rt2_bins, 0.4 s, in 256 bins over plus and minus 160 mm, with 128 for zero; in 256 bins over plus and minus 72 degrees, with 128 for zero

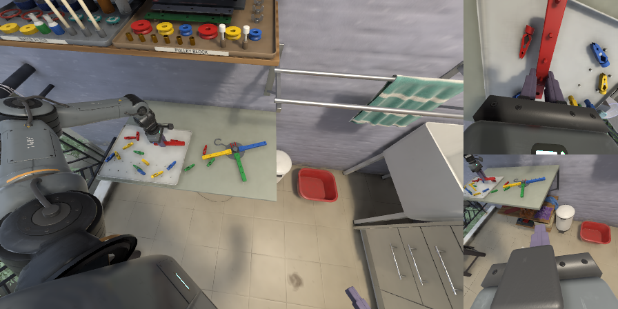R 309 -326 228, 49 76 -43, 84 -55 0, 0. L 315 631 58, 0 0 -100, -78 -63 0, 21. Base. Camera 209 40 808, 35 29 -89, 63 -77 0

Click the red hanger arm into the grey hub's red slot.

0 128 128 128 128 128 128 255 194 59 153 128 127 185 255 128 128 128
